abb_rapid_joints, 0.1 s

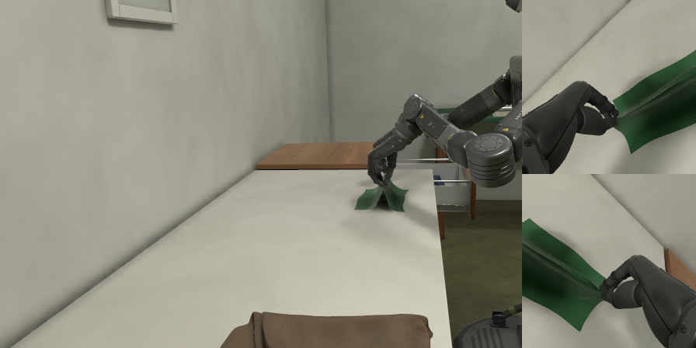R joints 57 18 -61 111 23 -101 63, 476 -18 855, 0 0 -100, 100 4 0, 0, tips 15 39 125, 24 50 126, 7 52 126, -10 43 56, -22 42 51. L joints 54 49 -52 123 37 -89 59, 471 197 865, 0 0 -100, -100 -2 0, 0, tips 15 -39 125, 25 -51 126, 7 -51 126, -10 -43 56, -22 -42 51. Torso joints 243. Base. Camera 360 1688 1227, 30 -93 -21, -95 -29 -7
T_ROB_R: MoveAbsJ [57.4,17.9,-61.0,111.0,23.5,-100.6,63.4], vmax, fine, tool0;
T_ROB_R: g_MoveTo 0.0;
T_ROB_R: Set_thumb [14.6,39.0,125.3];
T_ROB_R: Set_index [24.0,50.0,125.7];
T_ROB_R: Set_middle [7.2,51.7,126.1];
T_ROB_R: Set_ring [-10.3,43.2,55.9];
T_ROB_R: Set_little [-21.9,42.2,50.9];
T_ROB_L: MoveAbsJ [53.6,48.8,-52.3,123.2,37.4,-88.7,58.7], vmax, fine, tool0;
T_ROB_L: g_MoveTo 0.0;
T_ROB_L: Set_thumb [15.3,-38.6,125.3];
T_ROB_L: Set_index [24.6,-50.7,125.6];
T_ROB_L: Set_middle [6.9,-51.4,125.8];
T_ROB_L: Set_ring [-10.0,-43.0,55.6];
T_ROB_L: Set_little [-21.9,-42.1,50.8];
Set_torso [243.2];
Set_base [0.0,0.0,0.0];

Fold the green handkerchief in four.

T_ROB_R: MoveAbsJ [59.1,17.9,-59.0,113.2,25.8,-103.9,62.7], vmax, fine, tool0;
T_ROB_R: Set_thumb [16.1,53.7,120.4];
T_ROB_R: Set_index [21.5,42.6,122.6];
T_ROB_R: Set_middle [6.1,44.5,122.4];
T_ROB_R: Set_ring [-10.5,43.5,55.8];
T_ROB_R: Set_little [-21.1,41.3,51.6];
T_ROB_L: MoveAbsJ [55.6,48.1,-51.4,124.5,39.3,-91.7,58.9], vmax, fine, tool0;
T_ROB_L: Set_thumb [16.2,-54.1,119.4];
T_ROB_L: Set_index [21.9,-42.7,122.5];
T_ROB_L: Set_middle [5.9,-44.5,122.2];
T_ROB_L: Set_ring [-10.4,-42.6,55.8];
T_ROB_L: Set_little [-21.5,-42.1,50.7];
